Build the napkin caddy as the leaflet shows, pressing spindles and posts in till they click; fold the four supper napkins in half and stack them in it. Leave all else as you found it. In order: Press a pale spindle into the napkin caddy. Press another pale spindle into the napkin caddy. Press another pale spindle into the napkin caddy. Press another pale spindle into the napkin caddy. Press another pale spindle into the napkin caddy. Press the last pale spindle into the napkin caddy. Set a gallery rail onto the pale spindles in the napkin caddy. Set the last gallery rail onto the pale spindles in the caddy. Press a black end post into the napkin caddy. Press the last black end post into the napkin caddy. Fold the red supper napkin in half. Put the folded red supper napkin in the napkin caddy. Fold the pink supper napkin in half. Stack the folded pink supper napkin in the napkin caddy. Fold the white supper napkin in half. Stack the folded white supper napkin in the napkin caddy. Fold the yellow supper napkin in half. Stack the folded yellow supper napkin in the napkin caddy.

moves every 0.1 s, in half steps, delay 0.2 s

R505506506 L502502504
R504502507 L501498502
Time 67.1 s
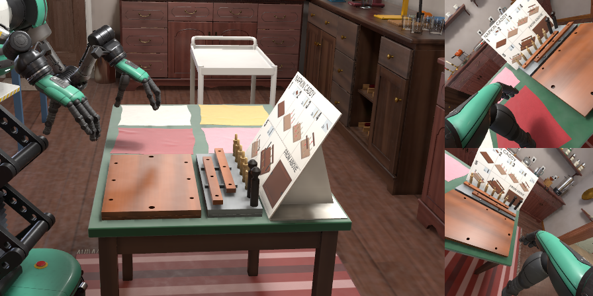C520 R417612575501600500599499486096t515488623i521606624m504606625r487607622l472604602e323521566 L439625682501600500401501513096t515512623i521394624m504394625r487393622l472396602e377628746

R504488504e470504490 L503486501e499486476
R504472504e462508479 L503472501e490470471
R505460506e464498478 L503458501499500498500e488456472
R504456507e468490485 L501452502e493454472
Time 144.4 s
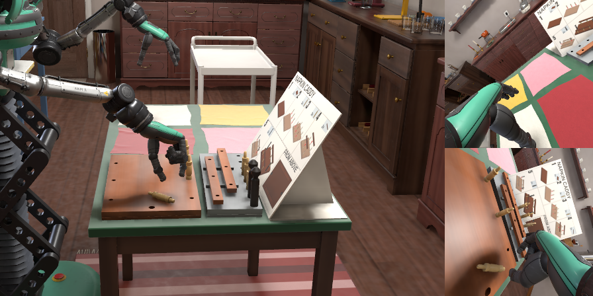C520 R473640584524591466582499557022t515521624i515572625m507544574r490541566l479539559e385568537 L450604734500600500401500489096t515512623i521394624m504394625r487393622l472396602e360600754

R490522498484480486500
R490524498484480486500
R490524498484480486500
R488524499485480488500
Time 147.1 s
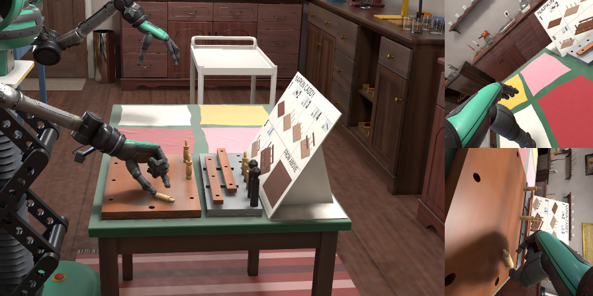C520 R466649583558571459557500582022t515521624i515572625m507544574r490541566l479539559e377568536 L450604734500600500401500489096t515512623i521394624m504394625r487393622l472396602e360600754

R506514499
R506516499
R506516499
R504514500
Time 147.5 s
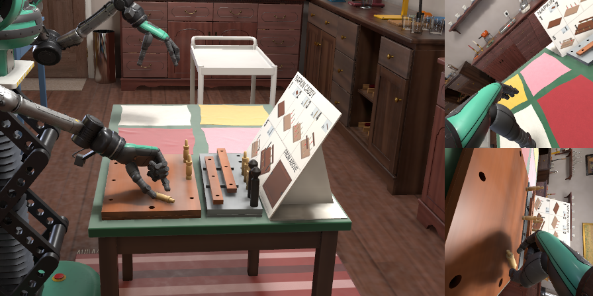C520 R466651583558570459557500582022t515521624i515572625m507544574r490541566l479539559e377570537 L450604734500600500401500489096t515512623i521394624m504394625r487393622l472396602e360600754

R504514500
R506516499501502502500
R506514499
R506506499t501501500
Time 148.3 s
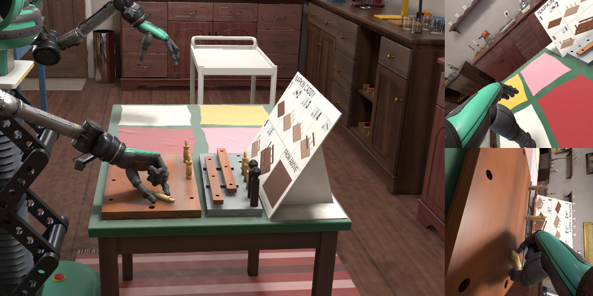C520 R466653583558571459558500582019t515523624i515571625m507544574r490541566l479539559e377571537 L450604734500600500401500489096t515512623i521394624m504394625r487393622l472396602e360600754

Rm500500497r500500497
Rt500504499i500496499m500500497r500500497l501501498
Rt500507499i500494499m500500497l500500498
Rt500507499i500494499m500500497r500500497l500500498
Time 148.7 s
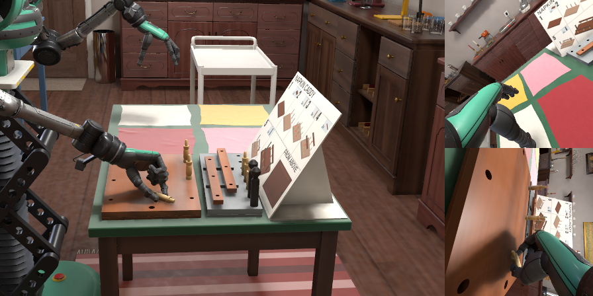C520 R466653583558571459558500582008t515530623i516564624m507544570r490541562l479539556e377572537 L450604734500600500401500489096t515512623i521394624m504394625r487393622l472396602e360600754

Rt500502500i500498500m500500497l500500498
Rt501500500i500500501m500500497r500501498l500501498
Ri500499500m500501499
Rt500501500l500501500
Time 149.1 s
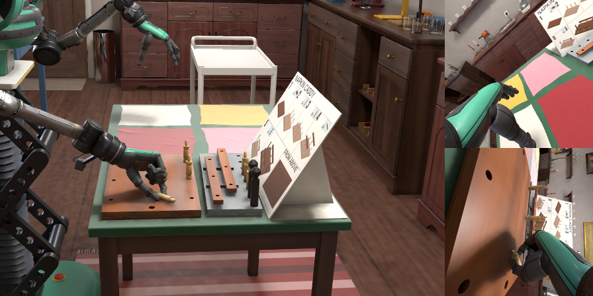C520 R466653583558571459558500582004t515533623i516561624m507544566r490540559l479540553e377572537 L450604734500600500401500489096t515512623i521394624m504394625r487393622l472396602e360600754

Rt500502500m500500501r500501501l500500501
Rm500500501
Ri500498500
Rm499500501
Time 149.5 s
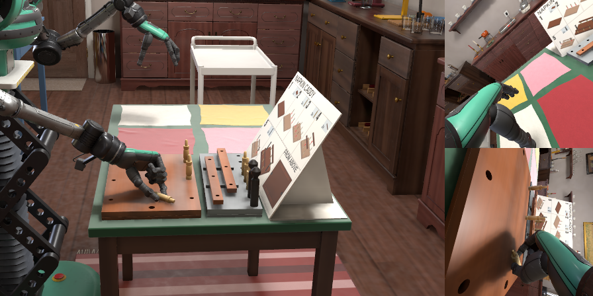C520 R466653583558571459558500582005t515533623i516561624m507544565r490542559l478541553e377572537 L450604734500600500401500489096t515512623i521394624m504394625r487393622l472396602e360600754

hold
Rt500502500i500497500
Rt500503500
hold
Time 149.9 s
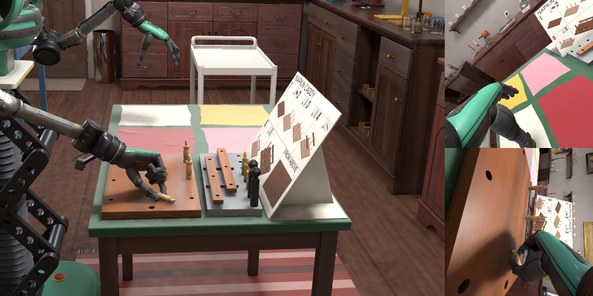C520 R466653583558571459558500582004t515533624i516561625m506544566r490542559l478541554e377572537 L450604734500600500401500489096t515512623i521394624m504394625r487393622l472396602e360600754

Rt500504499i500496499
Ri501495499
Rt501504499
R506504499
R506502499t501505499i501494498
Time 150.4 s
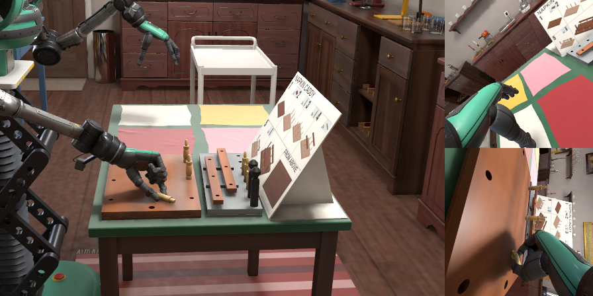C520 R466653583558571459558500582003t515534624i516561625m506544566r490542559l478541554e377572537 L450604734500600500401500489096t515512623i521394624m504394625r487393622l472396602e360600754

R506498499t500504499i500496499
R507492501
R505488502498500501500
R506486499t500505499i501495499
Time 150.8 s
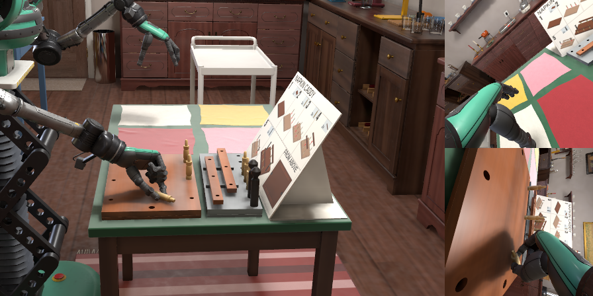C520 R466652583558571459558500582004t515533624i516560625m506544566r490542559l478541554e377571537 L450604734500600500401500489096t515512623i521394624m504394625r487393622l472396602e360600754

R506488499
R506492499
R507494501
R507498501
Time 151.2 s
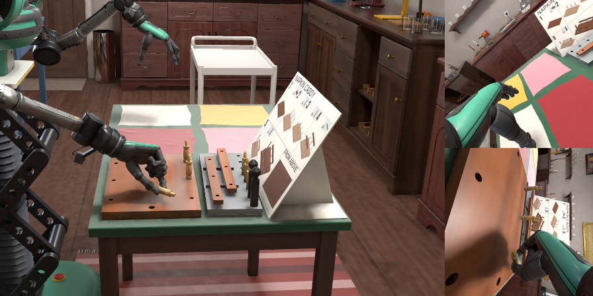C520 R466648583558571459557500582003t515534624i516561625m506544566r490542559l478541554e377568536 L450604734500600500401500489096t515512623i521394624m504394625r487393622l472396602e360600754

hold
R506504499
hold
hold
hold
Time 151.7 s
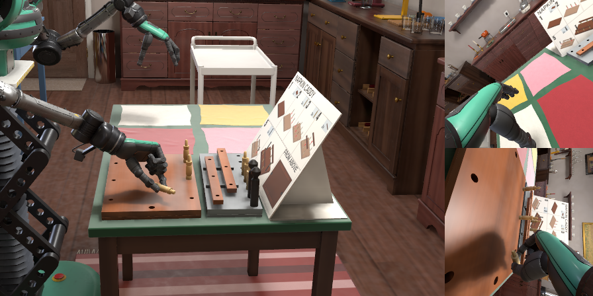C520 R466647583558571459557500582003t515534624i516561625m506544566r490542559l478541554e378567535 L450604734500600500401500489096t515512623i521394624m504394625r487393622l472396602e360600754

R509502500501502502500
R512500501504504504500
R513496500507508510500
R517494498511510512500
R520490499513510513500
R521490501514512515500
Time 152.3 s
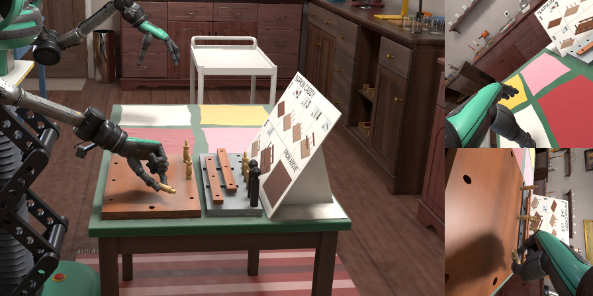C520 R467646583553575461560499580003t515534624i516561625m506544566r490542559l478541554e379565535 L450604734500600500401500489096t515512623i521394624m504394625r487393622l472396602e360600754

R522488500514512515500
R521488498514512515500
R521490496514514515500
R522490495516514514500
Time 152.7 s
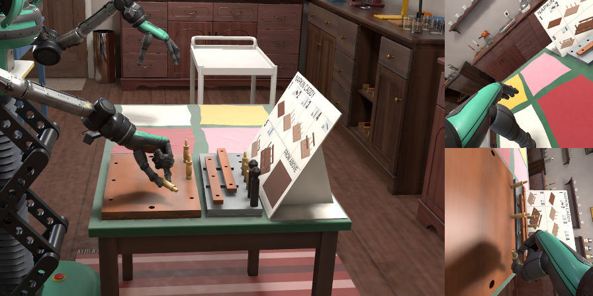C520 R469643583542584466566497575003t515534624i516561625m506544566r490542559l478541554e382562534 L450604734500600500401500489096t515512623i521394624m504394625r487393622l472396602e360600754

R523490497517512516500
R522490495515512517500
R521490494514512515500
R522492495516512514500
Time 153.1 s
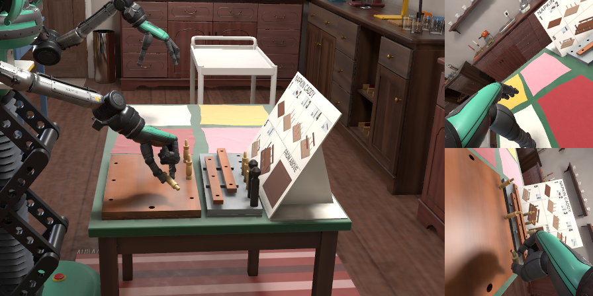C520 R471641584530591473572496569003t515534624i516561625m506544566r490542559l478541554e384561535 L450604734500600500401500489096t515512623i521394624m504394625r487393622l472396602e360600754

R522494495516512514500
R520494495514512515500
R520494495514512515500
R520496495516512514500
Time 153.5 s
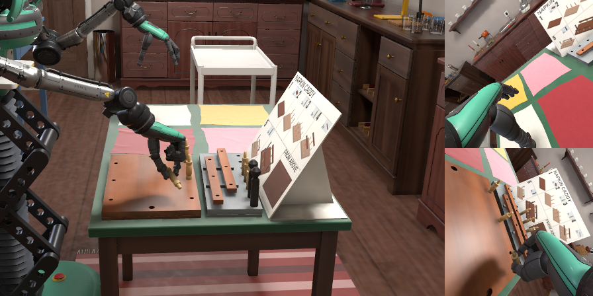C520 R473638584518597482578497562003t515534624i516561625m506544566r490542559l478541554e386561535 L450604734500600500401500489096t515512623i521394624m504394625r487393622l472396602e360600754

R520498495517512512500
R520500495518512509500
R520500495518512509500
R517500494520512508500
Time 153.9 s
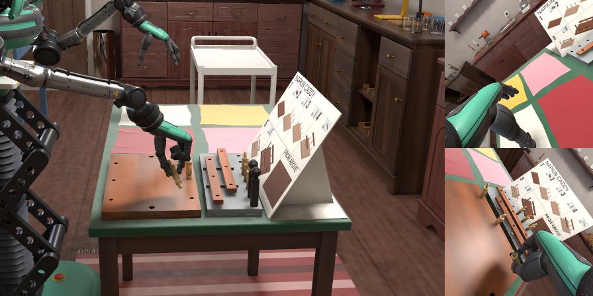C520 R475637584506600493583499556003t515534624i516561625m506544566r490542559l478541554e388562536 L450604734500600500401500489096t515512623i521394624m504394625r487393622l472396602e360600754

R517502494520512508500
R517504494522512507500
R515506495521512505500
R515506495519512506500
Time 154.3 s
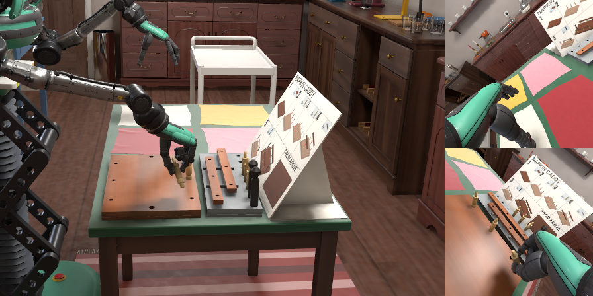C520 R477636584499600507588497548003t515534624i516561625m506544566r490542559l478541554e389564537 L450604734500600500401500489096t515512623i521394624m504394625r487393622l472396602e360600754

R517506494520510508500
R517508494522510507500
R518510495521512505500
R517510494519512506500
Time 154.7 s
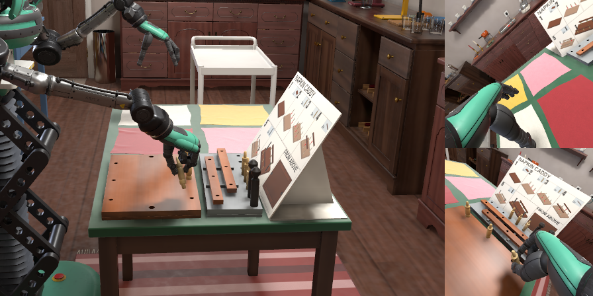C520 R479637584494597525592495539003t515534624i516561625m506544566r490542559l478541554e390567538 L450604734500600500401500489096t515512623i521394624m504394625r487393622l472396602e360600754

R518508495522512507500
R516510496522512507500
R515510495520512508500
R517510494519512506500
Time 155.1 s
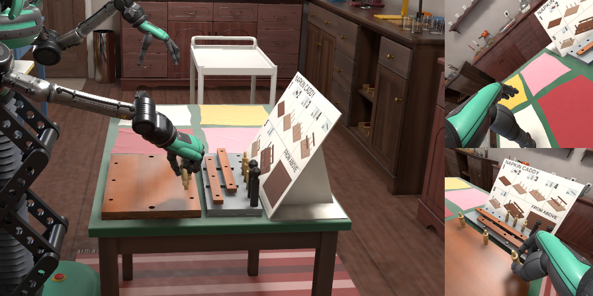C520 R481638584492591541595495530003t515534624i516561625m506544566r490542559l478541554e390570540 L450604734500600500401500489096t515512623i521394624m504394625r487393622l472396602e360600754

R517512494521512505500
R515512495522512507500t501504499
R515512495522512507500
R515514495520510508500
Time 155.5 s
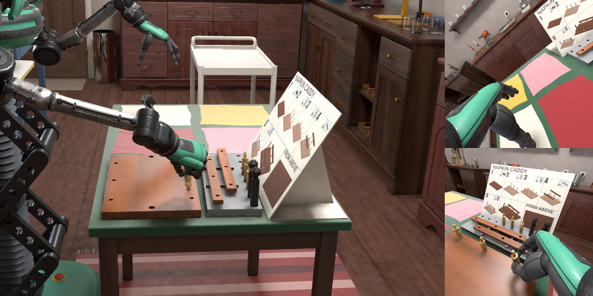C520 R483638584492585553597496523003t515534624i516561625m506544566r490542559l478541554e391573542 L450604734500600500401500489096t515512623i521394624m504394625r487393622l472396602e360600754

R515512495517510507500
R513510495516510505500
R511510495511508504500
R509508495507504501500
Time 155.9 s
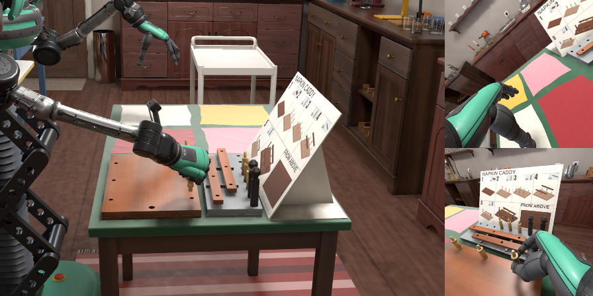C520 R485639584491575565599499515003t515534624i516561625m506544566r490542559l478541554e392578545 L450604734500600500401500489096t515512623i521394624m504394625r487393622l472396602e360600754

R509508495
R507508496
hold
hold
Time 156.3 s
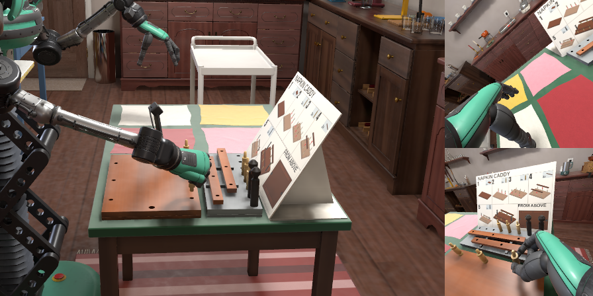C520 R486640584493571570599499511003t515534624i516561625m506544566r490542559l478541554e392579546 L450604734500600500401500489096t515512623i521394624m504394625r487393622l472396602e360600754

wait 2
R507508496501500502500
R507510496
R505512497
R505514497500502500500
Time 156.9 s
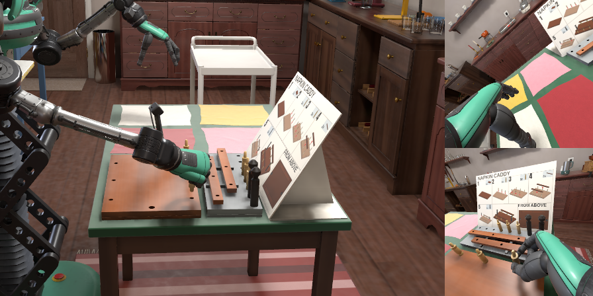C520 R486640585492571570599500512003t515534624i516561625m506544566r490542559l478541554e392579546 L450604734500600500401500489096t515512623i521394624m504394625r487393622l472396602e360600754

R507514496
R506514495
R505514497501500502500
R505514497
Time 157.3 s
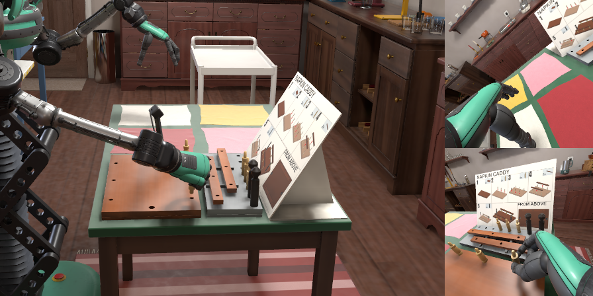C520 R486641584492571570599500511003t515534624i516561625m506544566r490542559l478541554e393580547 L450604734500600500401500489096t515512623i521394624m504394625r487393622l472396602e360600754

R507514496
R506514495
R506514495
R507514496
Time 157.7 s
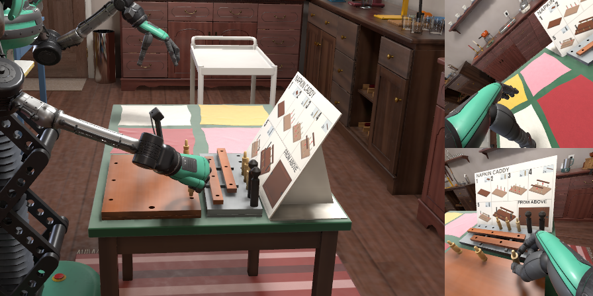C520 R485643585491570570599501512003t515534624i516561625m506544566r490542559l478541554e393581548 L450604734500600500401500489096t515512623i521394624m504394625r487393622l472396602e360600754

R507514496
R507514496
R507514496
R507514496
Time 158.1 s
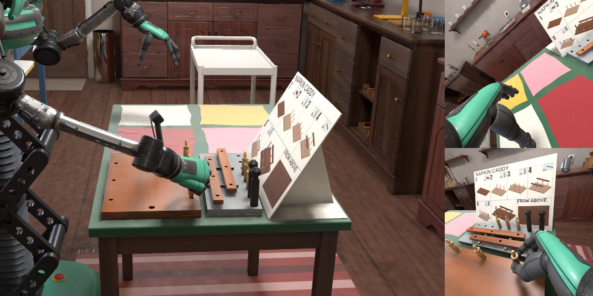C520 R485645585491570570599501511003t515534624i516561625m506544566r490542559l478541554e394582549 L450604734500600500401500489096t515512623i521394624m504394625r487393622l472396602e360600754

R506514495
R506512495
hold
R505508497
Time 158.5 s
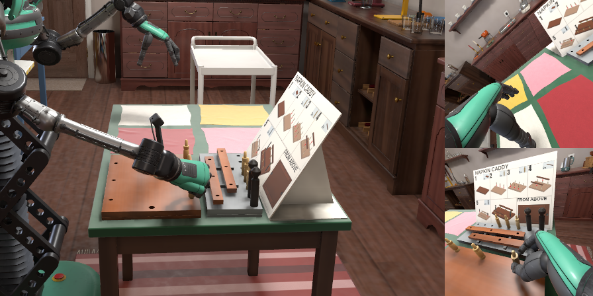C520 R485646584491570570599501511003t515534624i516561625m506544566r490542559l478541554e394583550 L450604734500600500401500489096t515512623i521394624m504394625r487393622l472396602e360600754

hold
R507508496
hold
hold
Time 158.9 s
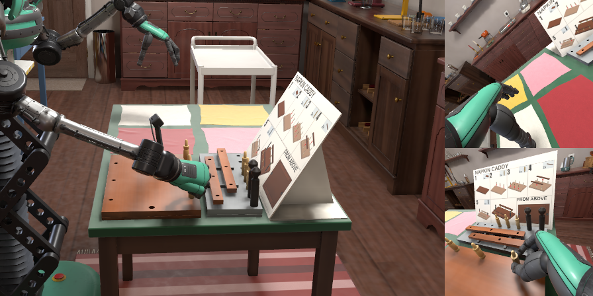C520 R485647585491571570599501511003t515534624i516561625m506544566r490542559l478541554e394583550 L450604734500600500401500489096t515512623i521394624m504394625r487393622l472396602e360600754

Rt501506498i501493497
R507510496i501492497m500500499r499500499l500500499
R506512495t501508498m500501498r499500498
R506512495l500501499
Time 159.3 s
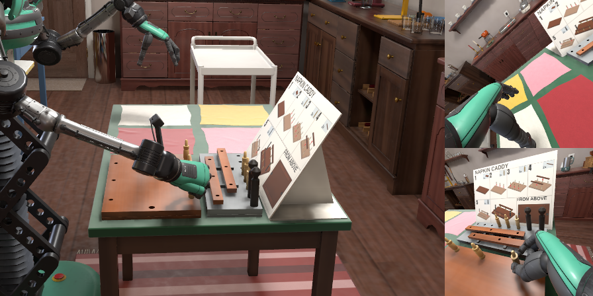C520 R485647585491571570599501511003t515533624i516560625m506544566r490542559l478541553e394583550 L450604734500600500401500489096t515512623i521394624m504394625r487393622l472396602e360600754

R505512497
R505514497
Rt500509497i501491497m500500499r500501499l501500499
Rt500511497i502489497
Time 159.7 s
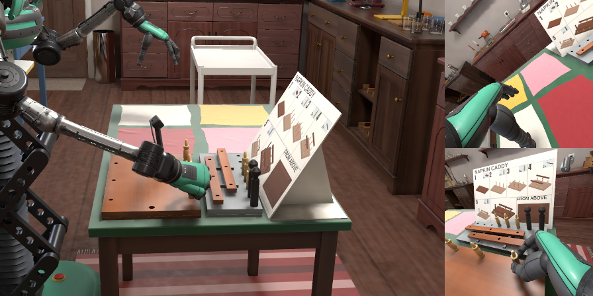C520 R485648584492570570599500511003t516534624i516560625m506545565r490542557l478541552e394584550 L450604734500600500401500489096t515512623i521394624m504394625r487393622l472396602e360600754

Rt500512496i502487496m500500499r500501499l500500499
R505512497t500514496i502485495
Rt500515495i502484494m500500499
Rt500516495i502483494r500500499
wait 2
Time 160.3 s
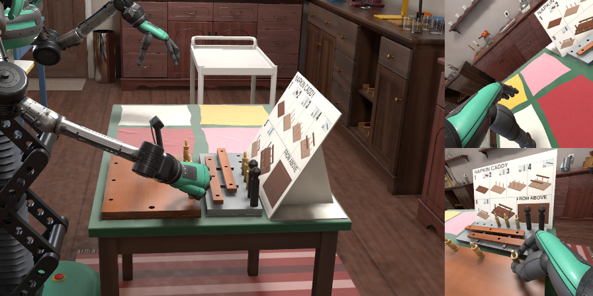C520 R486648584492570571599500511002t516534624i516559625m506545563r490543556l478541551e394584551 L450604734500600500401500489096t515512623i521394624m504394625r487393622l472396602e360600754

R507508496
R505510497
hold
R504508496t501515495i503485494
R504506496t501517494i503484493
R505506497
R505504497
R505502497t500511496i502488496
Rt500509498i502490497
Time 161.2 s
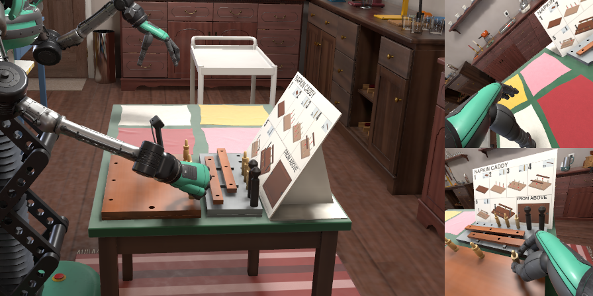C520 R486648585491571570599501511002t515535624i516559625m506545563r490543556l478541551e394583550 L450604734500600500401500489096t515512623i521394624m504394625r487393622l472396602e360600754

R507506496t501510497i502488496
Rt501511497i502487496
R505506497
hold
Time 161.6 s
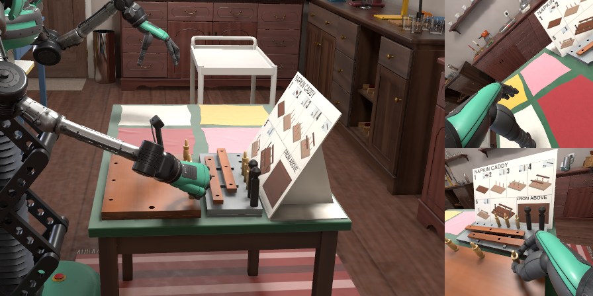C520 R485647585491571570599501511003t515534624i516560625m506545563r490543556l478541551e394583550 L450604734500600500401500489096t515512623i521394624m504394625r487393622l472396602e360600754

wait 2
Rt501506498i501494498
Rt500501500i500499500
Rt500499500i500501500
Rt500498500i500501500
Rt500498500i500502500
Rt500497500i500502500
Rt500491500i499508500m500499504r500500503l500500501
Rt501491500r500499504l501498505
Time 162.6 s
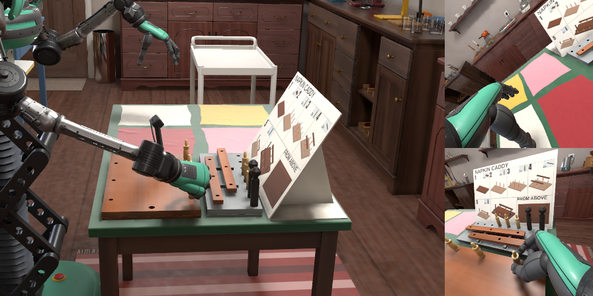C520 R485647585491571570599501512007t514531624i516563626m506545563r490543556l478541551e394583550 L450604734500600500401500489096t515512623i521394624m504394625r487393622l472396602e360600754

Rm500499508r500498507l500499504
Ri500502500m500500505l500499502
Rm500501504r500501503l501498503
Rm500500502r500500502l501499503
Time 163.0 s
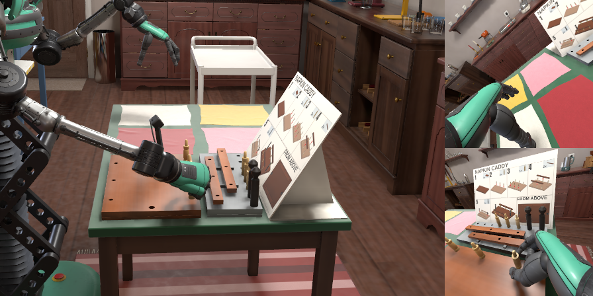C520 R485647585491571570599501511019t515523624i515571626m506543569r490541562l478540555e394583550 L450604734500600500401500489096t515512623i521394624m504394625r487393622l472396602e360600754

Rm500500502r500500502l501499503
Rm500500502r500499502
Rm500500502l500500501
Rm500500502l500501501
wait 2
R507496492
R508480489
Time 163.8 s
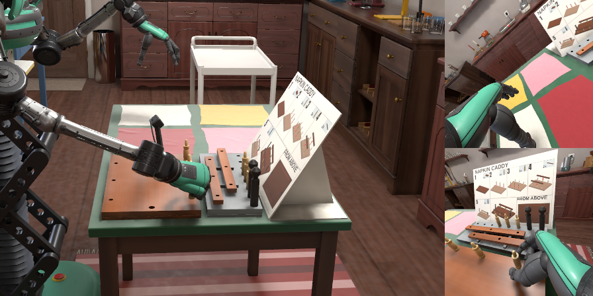C520 R485647585491571570599501511019t515523624i515571626m506543574r490541566l478539559e394583550 L450604734500600500401500489096t515512623i521394624m504394625r487393622l472396602e360600754

R509462487
R509450487
R518442495499500498500
R527444509497500499500
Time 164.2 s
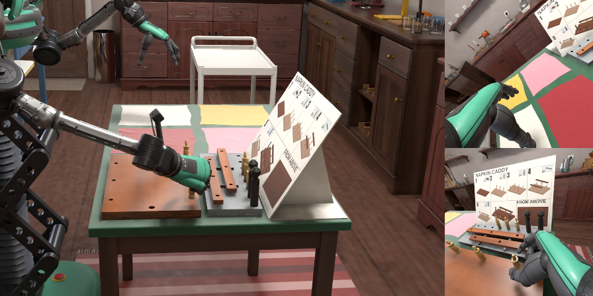C520 R486640583492571570599501511019t515523624i515571626m506543574r490541566l478539560e392579546 L450604734500600500401500489096t515512623i521394624m504394625r487393622l472396602e360600754

R528464520488500499500
R529486526479502497500
R533498539474502497500
R539500550471500497500
